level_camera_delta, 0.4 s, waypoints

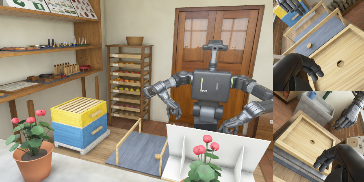R 251 522 1210, 0 100 0, 92 0 -39, 35, tips 15 22 125, 23 72 126, 6 72 126, -10 40 66, -21 39 60. L 547 572 1044, -2 100 1, 94 2 -35, 35, tips 15 -22 124, 24 -71 125, 6 -71 125, -10 -40 66, -22 -40 59. Base. Camera 785, 0 27 96, 100 -1 0

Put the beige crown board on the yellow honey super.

R604597484500495500499t500500500i500500500m500500500r500500499l500500500 L536584508499498498500t500500500i500500500m500500500r500500500l500500500 B500500500
